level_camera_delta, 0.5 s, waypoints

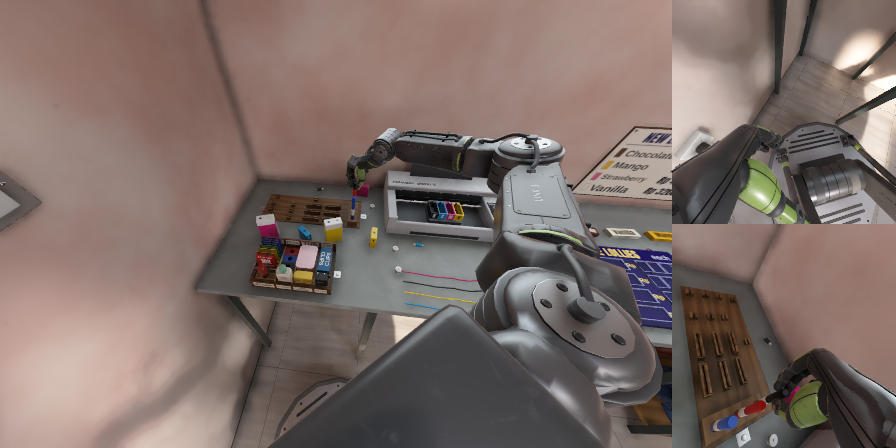R 69 492 630, 0 100 0, -54 0 84, 7, tips 15 36 124, 24 59 125, 7 56 125, -10 40 63, -21 39 57. L -206 790 -106, 67 74 -4, 53 -52 -67, 96, tips 15 12 123, 21 -106 124, 4 -106 125, -13 -107 122, -28 -104 102. Base. Head -33 48. Camera 1421, 0 74 67, 100 0 0

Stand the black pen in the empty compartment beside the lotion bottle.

R464444480499500501493t500503499i500498499m500498499r500501498l501501500 L499500499500500500500 B500500500
